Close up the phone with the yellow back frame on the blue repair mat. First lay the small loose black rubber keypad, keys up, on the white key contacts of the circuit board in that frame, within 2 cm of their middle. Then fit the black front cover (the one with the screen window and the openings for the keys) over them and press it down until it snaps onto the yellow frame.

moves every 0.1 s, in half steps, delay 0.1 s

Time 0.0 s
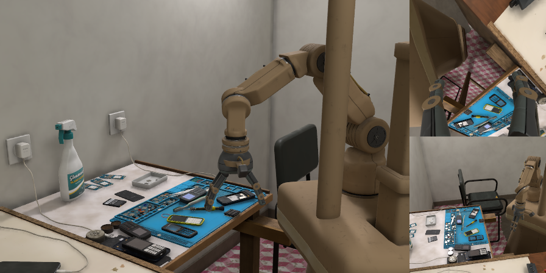C515 R515606498500600500402500482106t500437622i510562623m490562623e562528515

R502500502
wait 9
R502498502
Re502506500
R502498502e504514500
Re506520503
R502496502e508524503
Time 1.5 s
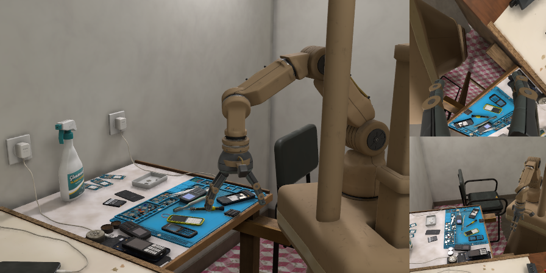C515 R515606498500600500402500482106t500437622i510562623m490562623e563530515

Re508528503
Re506532503
Re506534503
R502500502e506536503
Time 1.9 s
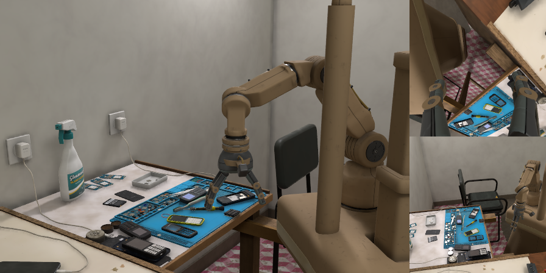C515 R515606498500600500402500482106t500437622i510562623m490562623e565537516

Re504536500
Re502534500
R502500502e500530500
Re500524500
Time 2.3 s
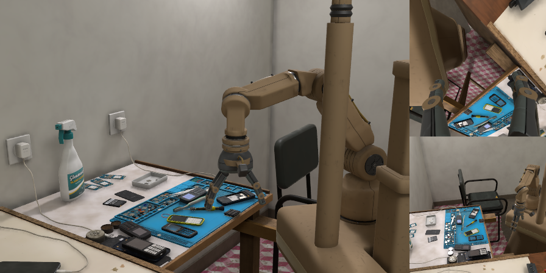C515 R515606498500600500402500482106t500437622i510562623m490562623e566544516

R502502502
Re498510500
hold
hold
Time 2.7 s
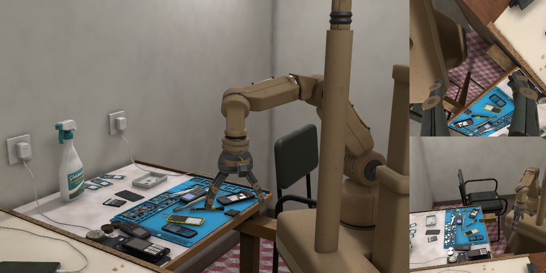C515 R515606498500600500402500482106t500437622i510562623m490562623e566546516

hold
hold
R503504514500504500500t500505500i500495500m500495500
R503510530502508500500t500511500i500489500m500489500
R505514549502512500500t500512500i500489500m500489500
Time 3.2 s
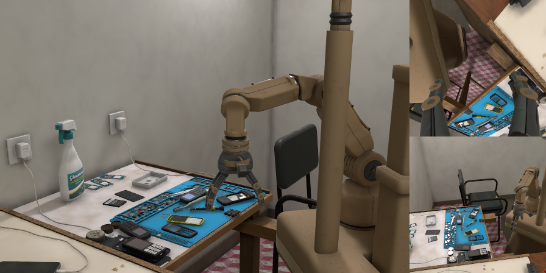C515 R515607501500600501401500485101t500441623i510557624m490557624e566545517

R506520563502516500500t500510499i500490499m500490499
R504526579504522500500t500507499i500490499m500490499
R504530593506526499500t500506500i500489496m500489496
R506532599506526499500t500505500i500488491m500488491
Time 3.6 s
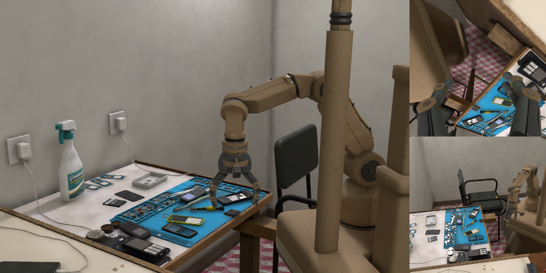C515 R516613518501600503400501501076t500453622i510543622m490543622e568544523

R506532599508526499500t500506498i500487487m500487487
R506532599508526499500t500507495i500496494m500496494
R506534599506528501500t500508491i500497494m500497494
R506534601506528501500t500508491i500499497m500499497
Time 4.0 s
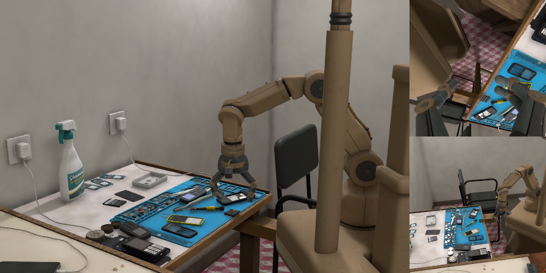C515 R517620540502600506402501521058t500461618i510533612m490533612e566545530

R506534601508526499500t500504495i500498497m500498497
R504532601508526499500t500502497
R504532599508528501500t500502496
R506536599508528501500t500503497
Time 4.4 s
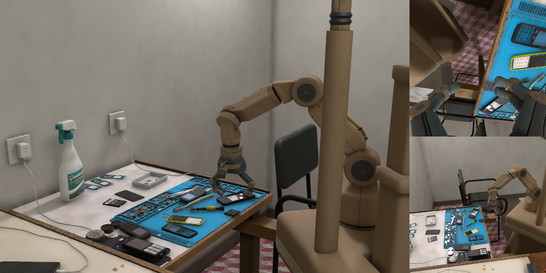C515 R518627561505599510409500541050t500466611i510531610m490531610e561550539

R506540599508526499500t500502501i500497499m500497499
R503546591508524499500t500499501i500500499m500500499
R502552579506520501500t500501499
R502554559504514500500t500501497i500501500m500501500
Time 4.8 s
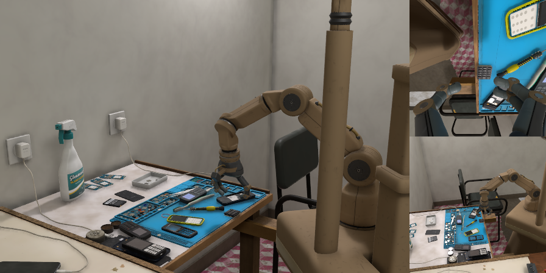C515 R519639582508599513419499558048t500468610i510530609m490530609e556559550

R502552538504510500500
R502540518
R501526506
R500512502
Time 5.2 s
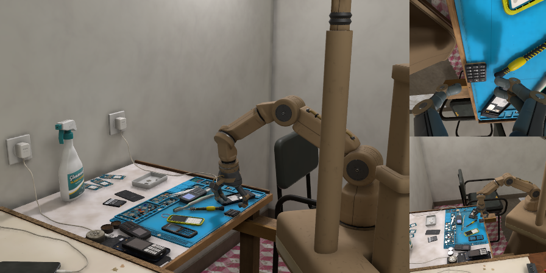C515 R519647586508599514421498561047t500469608i510531609m490531609e554565553

hold
R502500500
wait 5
R504500502
hold
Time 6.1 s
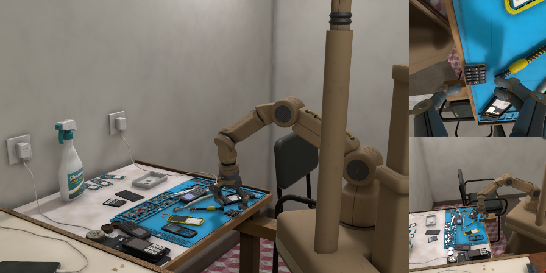C515 R518647586508599514420498561047t500469608i510531609m490531609e554565553

hold
hold
R506504501502500500500
R510510499504498498500
R510516499
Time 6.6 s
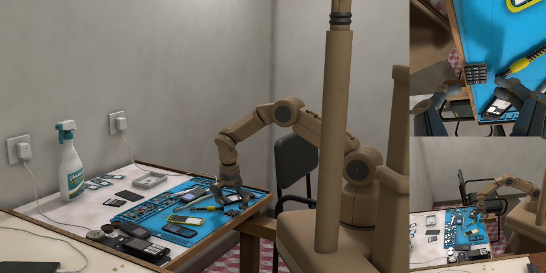C515 R519648586508598515420497560047t500469608i510531609m490531609e554565553

R506520501
R504518502
R502512502t500503500i500497500m500497500
R500504502t500504500i500499500m500499500
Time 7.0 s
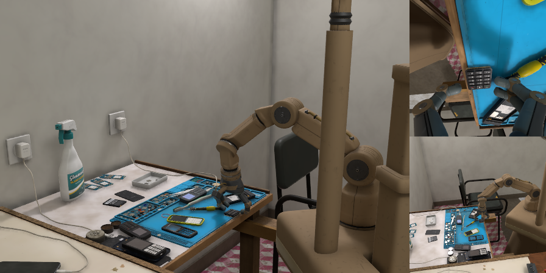C515 R520652586509598516420497560047t500469608i510530609m490530609e553567554

R498500504t500506499i500497500m500497500
Rt500507498i500496499m500496499
Rm500496499
Ri500496499
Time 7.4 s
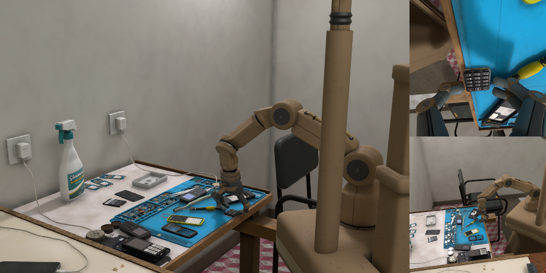C515 R520652587509598516420497560037t500475607i510527608m490527608e553567554

Rt500502500i500498500m500498500
Rt500497502i500499501m500499501
R502500500t500499502i500501501m500496501
Rt500496501
Rm500496501
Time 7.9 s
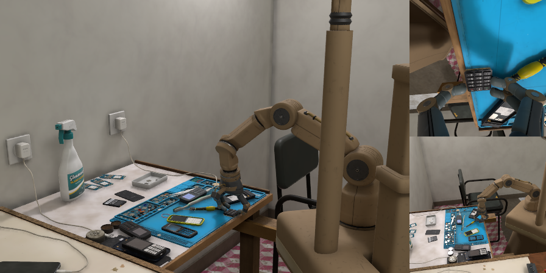C515 R520652586509598516420497560034t500476608i510525609m490523609e553567554

Rm500495500
Rt500499500m500495500
Rt500503500i500499500m500499500
Rt500505499i500497499m500499499
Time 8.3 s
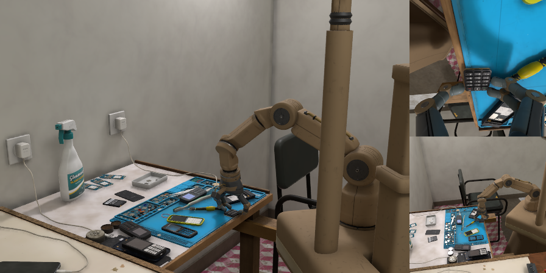C515 R520652586509598516420497560034t500473608i510526609m490519609e553567554

Rt500507498i500495499m500498499
R502498502t500506498m500496498
R502494502t500506498i500496499m500495497
R502486500500498500500m500494498
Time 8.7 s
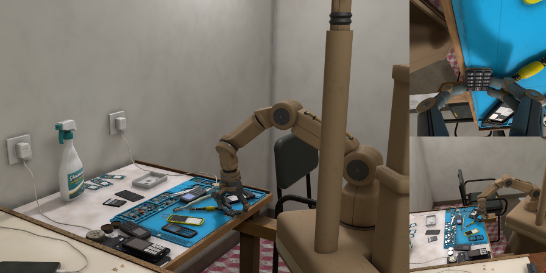C515 R520652587509598516420497560031t500476608i510524609m490520609e553567554

R500474500500496500500i500496499
R496470498500492500500
R490476495500482500500t500505498i500496499
R486486495500472500500
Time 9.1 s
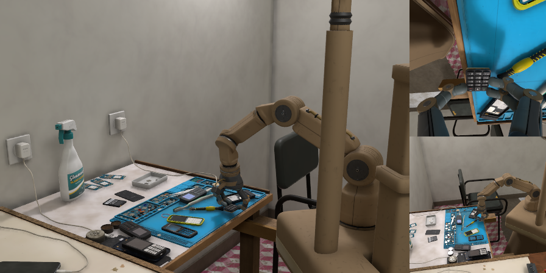C515 R519647586508598517417497555029t500477608i510522608m490519609e554564552

R483496492500466500500
R481500490500464500500t500506498m500495498
R481500492500464500500
R481500492500464500500
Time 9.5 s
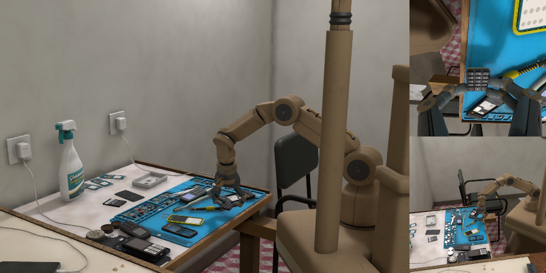C515 R515646584504598518405498532027t500478608i510521608m490518609e553564551

R481502490500464502500
R481502490498464502500
R483500492498462500500
R481500492500462500500i500496499m500494498
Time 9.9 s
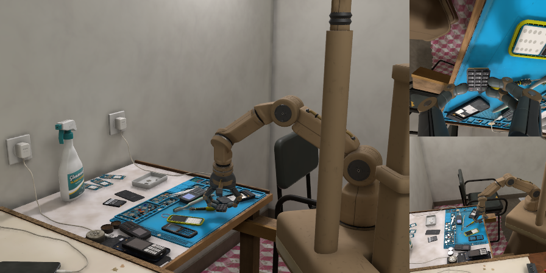C515 R510646582498598518400497505027t500478608i510521608m490518609e552564550

R481500492500464502500
R481500492500464502500
R481500492500464500500
R481502492500464500500
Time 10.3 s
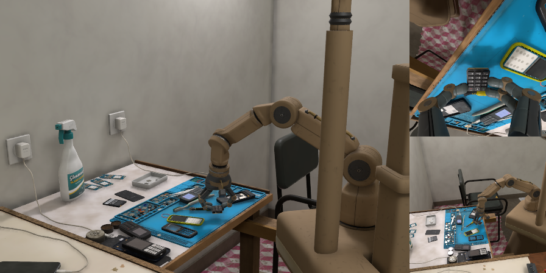C515 R505646580493598517403497476026t500478608i510521608m490517609e551565549

R481502492500464500500
R481500492500462500500
R481500492500462502500t500506497i500496499
R481502490500464502500
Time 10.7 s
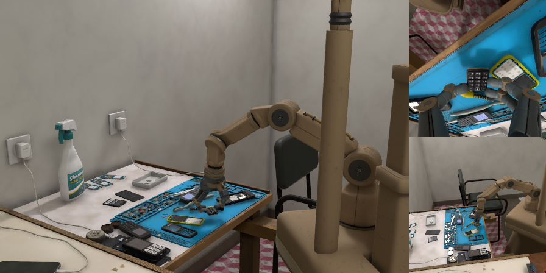C515 R500646578489598515414498450026t500478608i510520608m490517609e550567549

R481500492500464500500
R481500492498464500500
R481500492498464500500
R481502492500464500500
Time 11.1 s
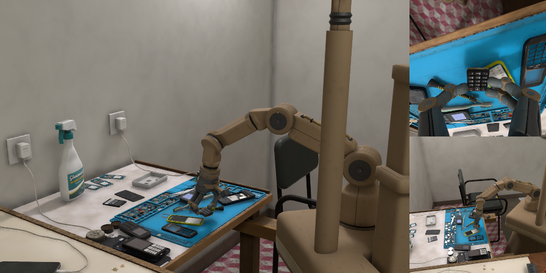C515 R496647576485598511431497428026t500479608i510520609m490517609e549570549

R481502492500462502500
R481500492500462502500
R483500492500466500500
R484500494500470500500
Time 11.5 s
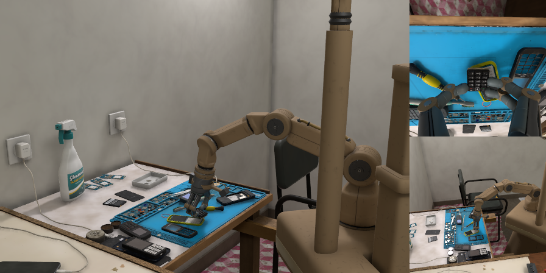C515 R490647573483598506456498410026t500479608i510520609m490517609e547574549

R486500495500474502500
R490500495500480502500
R494500497500486500500
R498500500500492500500
